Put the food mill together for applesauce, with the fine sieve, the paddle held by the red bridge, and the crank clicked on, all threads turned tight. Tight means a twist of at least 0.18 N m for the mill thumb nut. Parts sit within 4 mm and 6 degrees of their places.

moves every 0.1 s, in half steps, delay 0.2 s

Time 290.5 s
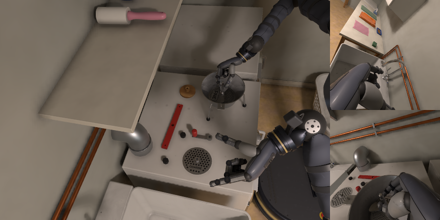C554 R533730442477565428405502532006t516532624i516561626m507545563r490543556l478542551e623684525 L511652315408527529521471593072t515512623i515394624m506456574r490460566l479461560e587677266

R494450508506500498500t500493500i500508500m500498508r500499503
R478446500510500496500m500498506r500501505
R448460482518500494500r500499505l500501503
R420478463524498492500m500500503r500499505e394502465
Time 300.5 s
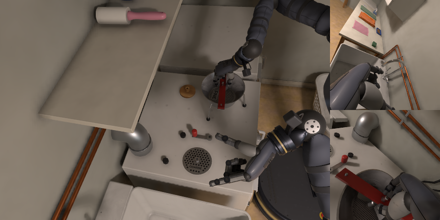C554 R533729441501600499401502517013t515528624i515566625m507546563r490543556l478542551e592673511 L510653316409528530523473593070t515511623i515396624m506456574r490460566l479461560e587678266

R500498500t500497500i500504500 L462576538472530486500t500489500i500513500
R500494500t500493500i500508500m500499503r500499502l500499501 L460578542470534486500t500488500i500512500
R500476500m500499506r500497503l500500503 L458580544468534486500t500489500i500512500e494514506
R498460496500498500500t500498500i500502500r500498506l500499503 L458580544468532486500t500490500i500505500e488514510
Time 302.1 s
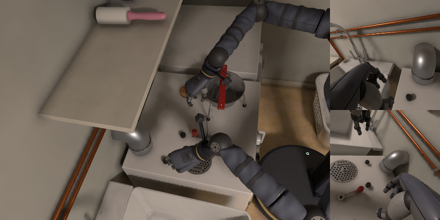C554 R501725413501600500410501456023t515520624i515574626m506544574r490540566l478539559e571673488 L477723352475591533592512537023t515479624i515427625m506457574r490460566l479461560e569690287

R450574460498460502500e477550426 L464576542472530488500e463498578
R462576470500464502500 L468568540474528490500
R476570482500470502500 L474558534478524492500
R488562488500476502500 L480552526480518492500
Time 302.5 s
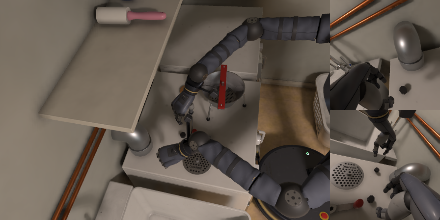C554 R488738401501600500427501432023t515520624i515574626m506544574r490540566l478539559e564683470 L469741361491598516599507511023t515479624i515427625m506457574r490460566l479461560e560691303

R494548494500482502500 L486540518486514494500
R498536498500486502500 L490528514490510496500
R500520500500492502500 L496514506494506498500
L500504502
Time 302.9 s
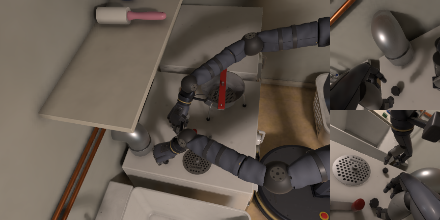C554 R484752398501600500441500419023t515520624i515574626m506544574r490540566l478539559e563692459 L465752366499600503600501496023t515479624i515427625m506457574r490460566l479461560e556693319

hold
hold
R500512502 L500512500
R500526502 L500526500
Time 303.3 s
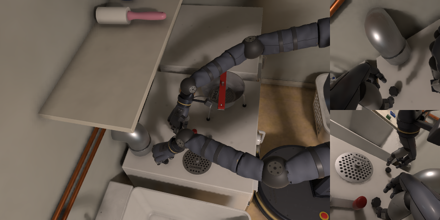C554 R484754398500600500444500417023t515520624i515574626m506544574r490540566l478539559e563693457 L464754367500600500600500493023t515479624i515427625m506457574r490460566l479461560e556693322

R500534502 L500532502
R500530502t500504500i500495500 L500530500500500502500t500497500i500504500
R502526500t500505500i500494500 L502526500t500496500i500505500
R502520498t500505500i500494500 L502522500i500505500
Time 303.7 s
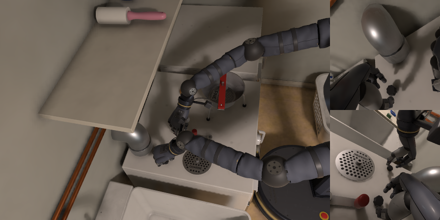C554 R484759398500600500444500417023t515520624i515574626m506544574r490540566l478539559e564696456 L464759367500600500600500493023t515479624i515427625m506457574r490460566l479461560e556695324

R500512500t500505500i500493500 L500514500t499497500i500505500
Rt500504500i500494500 L500504500t499497501i500505500
R500500500t500504500i501493500 Li500505500
Rt500503499i501495499 Lt500496500i500506500
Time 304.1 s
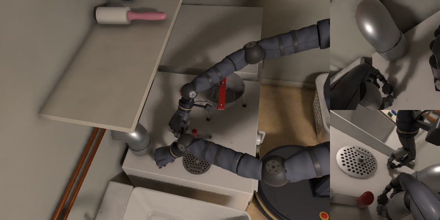C554 R484763398500600500444500417014t515526624i515567626m506544574r490540566l478539559e564698454 L464764367500600500600500493016t515475624i515432626m506457574r490460566l479461560e557698325

Rt500507498i501492497m500500498r500500498l501500499 Li501504499
Rt501512497i502488496m500500497r500500497l501500497 Lt501492498i501508498m500500498r500500498l500500498
Rt501513497m500500497 Lt501488496i502511496m500500497r500500497l501500497
Rt501513497m500500497r500500497 L500498500m500500497
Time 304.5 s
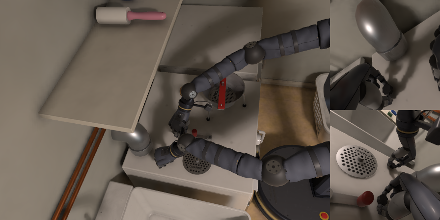C554 R484763398500600500444500417013t515526625i515564626m506544574r490540566l479539559e564698454 L464763367499600500600501493013t515474625i515435626m506457574r490460566l479461560e557698325

R502494500i501489497m500500497r500500497l500500498 L500496500t501487497i502513497m500500497r500500497l501499497
R502488500m500500497l500500498 L500490500m500500497r500500497
R500474500m500500497r500500497l500501498 L500474500m500500497l500500498
R500460502 L502458500t501488497m500500497r500500497l500500498
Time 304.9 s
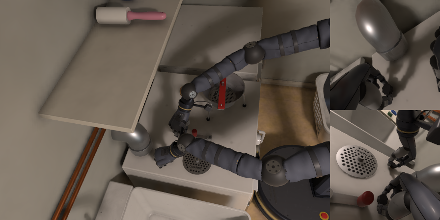C554 R484763398500600500444500417012t515527624i516564626m506544570r490540562l479539556e564698454 L464763367499600500600501493012t515473624i516436625m506456571r490460563l479461557e557698325

R500450500m500500497r500501497l500501498e494468520 L502450500t501492498i501509497m500500497l500500498
R500448500 L500448500t500495499i500506498m500500497r500499498l500499498
R500456500m500500497l500501498 L500456500
R500468500m500500497r499501498l500501498 L500468500t500494499m500499500r499498500l500499500
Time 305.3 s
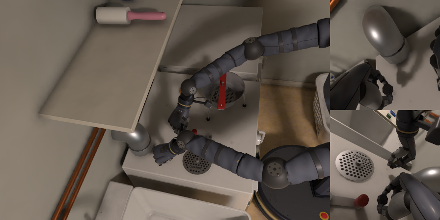C554 R484755398500600500444500417012t515527624i515564626m506544567r490540559l479541554e564694458 L464756367499600500600501493012t515473624i516436626m506456567r491460559l479460554e556695322

R500482500 L500482500m500500501e496484496
hold
Rm500501500r500502499
hold
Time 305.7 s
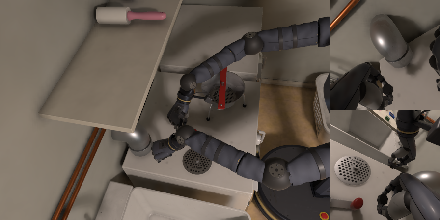C554 R484748398500600500444500417012t515527624i515564626m507544563r490541556l478542551e563690460 L464748367499600500600501493013t515474625i515435626m507456566r490458559l479459553e555691320

R502496500500498500500 L502498502
R502478502500494500500 L512488508
R504456506500488500500 L524476516
R514436518500480500500 L542466528
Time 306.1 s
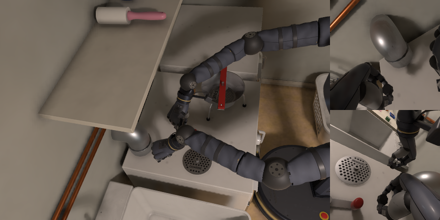C554 R484748398500600500445500416012t515527624i515564626m507545563r490543555l478542551e563690460 L464748367500600500600500493013t515473625i515435626m507456566r490458559l478459553e555691320

R526424530500474500500 L556462538
R540426548500472500500 L568462549500500498500t499493498i501507498m500500501l500501501
R548434562500470500500e517474570 L572464553t499492498i501508498
R553446572500468498500e523476572 L574464555t500491498i502509498m500499499r500500499l500500499
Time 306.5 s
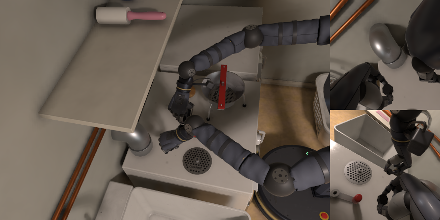C554 R488733403499600500459500409012t515527624i515564626m507545563r490543555l478542551e563685465 L474741374499600500600501493013t515473625i515435626m507456566r490458559l478459553e556689315

R559456574498468498500 L574464555t501490498i502511498m500499498r500499498
R561466576498470498500 L576466555502500498500t501489498i502512497m500499498l501499498e496484506
R563474580500470498500 L576468555t501487497i502513496m500500498r500499498
R563480582500468498500 L576470555l500499499
